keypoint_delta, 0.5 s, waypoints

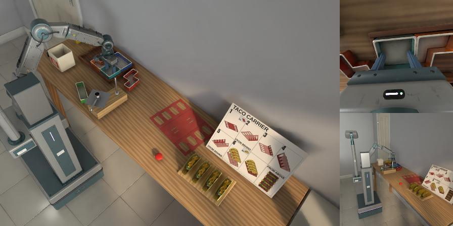R -294 1260 1276, -1 100 0, -73 0 69, 61. Base. Camera 1300, 6 80 60, 100 -7 0

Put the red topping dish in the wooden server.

R547443480499500507502500497 B500500500
